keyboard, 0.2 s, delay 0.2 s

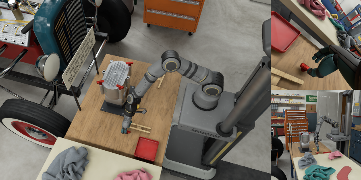R -43 1250 564, 0 100 0, -50 0 -87, 28, tips 13 19 104, 20 60 105, 5 60 105. Base. Camera 2028, 1 83 56, 100 -1 0

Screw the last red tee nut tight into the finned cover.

> f5 e1 x1
